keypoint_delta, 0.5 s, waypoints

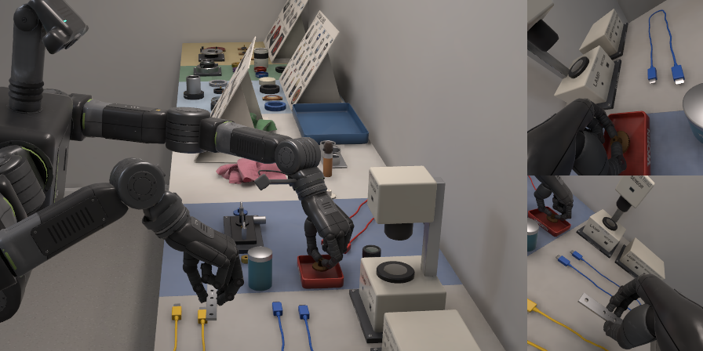R -79 606 1033, -1 100 0, 100 1 7, 10, tips 15 34 124, 23 59 125, 6 59 125, -10 38 58, -22 41 51. L 118 710 1318, 0 100 -1, -59 1 81, 1, tips 18 -34 106, 19 -55 108, 7 -45 65, -10 -42 57, -22 -41 52. Base. Camera 733, 0 37 93, 100 0 0

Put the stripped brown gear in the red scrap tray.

R500500500510500500490500499t502523491i498490497m499488494r500500500l501499500 L500515499503500496498500503t500498499i500504497m500500500r500500500l501499500 B500500500
